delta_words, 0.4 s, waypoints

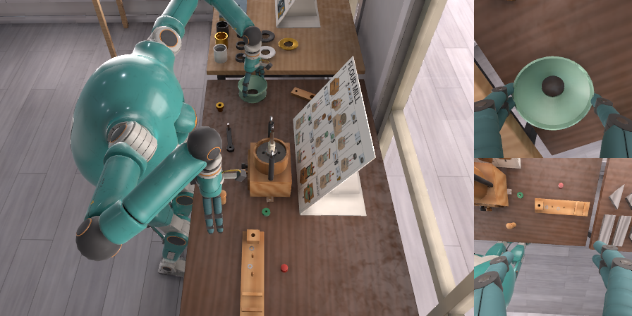R -89 881 548, 0 100 1, 8 1 -100, 124, tips 0 -71 146, 12 70 146, -12 70 147. L 25 1162 1304, 0 100 -1, -49 -1 -87, 113, tips 0 66 147, 12 -64 147, -12 -64 147. Base. Camera 1221, -3 79 62, 100 3 0

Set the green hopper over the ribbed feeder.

R open 1t500500500i500499500m500500500 L right 5 up 38 near 9 cw 1 close 15t500481503i500515502m500516502 B500500500
